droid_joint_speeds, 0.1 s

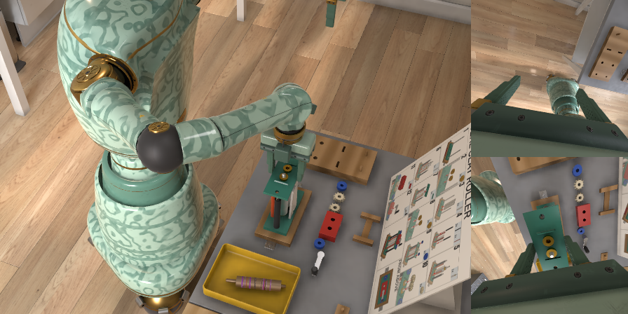R joints 125 38 -110 101 -105 99 -62, 518 -190 166, 0 -2 -100, 100 -1 0, 58. L joints 137 54 -107 101 153 -121 86, 489 296 270, 0 0 -100, 0 -100 0, 110. Torso joints 240. Base. Camera 769 -1088 1280, -25 61 -75, 93 37 -2

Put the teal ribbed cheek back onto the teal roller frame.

[-0.02, -0.01, 0.00, 0.00, -0.01, -0.02, 0.02, 0.56, 0.00, 0.00, 0.00, 0.00, 0.00, 0.00, 0.00, 0.00, 0.000, 0.000, 0.000, 0.00]
